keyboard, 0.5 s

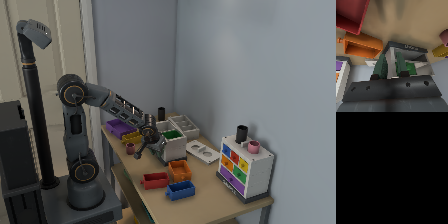R -29 761 1200, 21 90 37, -86 -1 51, 24. Base. Camera 870, 1 42 91, 100 -2 0

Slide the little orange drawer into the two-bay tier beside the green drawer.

> d64 f5 s23 k1 q19
